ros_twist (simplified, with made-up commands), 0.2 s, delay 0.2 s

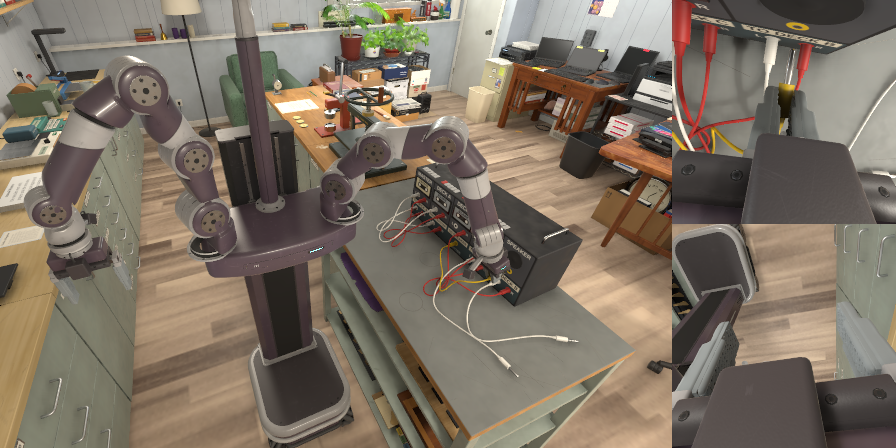R 150 -435 303, 0 0 -100, 0 -100 0, 94. L 341 566 117, -2 43 -90, 100 4 -1, 13. Base. Camera 831 -154 889, -73 30 -62, 39 92 0

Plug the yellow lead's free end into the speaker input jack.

right_twist: {linear: {x: 0.000, y: 0.000, z: 0.000}, angular: {x: 0.00, y: 0.00, z: 0.00}}
right_gripper: {position: 0.094}
left_twist: {linear: {x: 0.004, y: 0.035, z: 0.001}, angular: {x: 0.00, y: 0.00, z: 0.00}}
left_gripper: {position: 0.000}
cmd_vel: {linear: {x: 0.000, y: 0.000}, angular: {z: 0.00}}
